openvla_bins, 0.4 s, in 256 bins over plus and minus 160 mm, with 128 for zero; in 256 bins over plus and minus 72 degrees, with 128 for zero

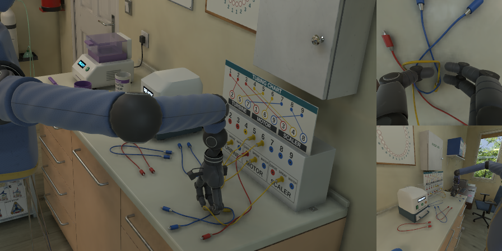R 69 272 1708, -5 90 44, -34 -43 84, 19, tips 0 -21 159, 15 20 160, -15 20 160. Base. Camera 1909, 5 -90 -44

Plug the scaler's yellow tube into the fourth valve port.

128 132 130 128 128 128 32 128 128 128 128 128 128 128 128 128 128 128 128
